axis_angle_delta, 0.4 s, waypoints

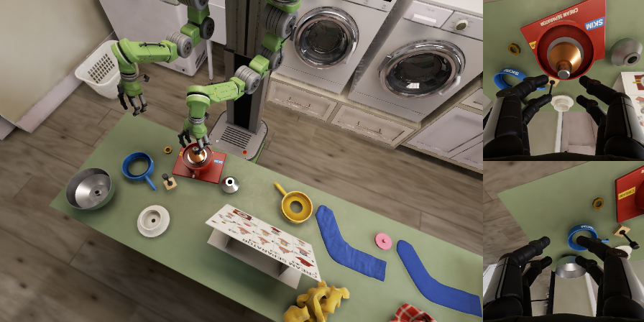R 577 -261 244, 32 -7 -95, 22 98 0, 40, tips 18 -28 147, 18 28 147, -18 27 146, -18 -28 146. L 615 53 204, 31 -8 -95, 12 99 -4, 47, tips 18 31 147, 18 -31 146, -18 -31 146, -18 30 147. Base. Camera 981 417 1080, -40 -15 -90, -41 91 3

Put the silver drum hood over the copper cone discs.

right position: 0.0 0.0 0.0; gripper: 4.1; thumb: 0.0 0.0 0.0; index: 0.0 0.1 0.0; middle: 0.0 0.0 0.0; ring: 0.0 0.0 0.1
left position: -0.1 0.1 0.6; rotation: 0.19 0.94 -0.29 0.1; gripper: 4.7; thumb: 0.0 0.1 0.0; index: 0.0 0.0 0.0; middle: 0.0 0.0 0.0; ring: 0.0 0.0 0.0
base: 0.0 0.0 0.0
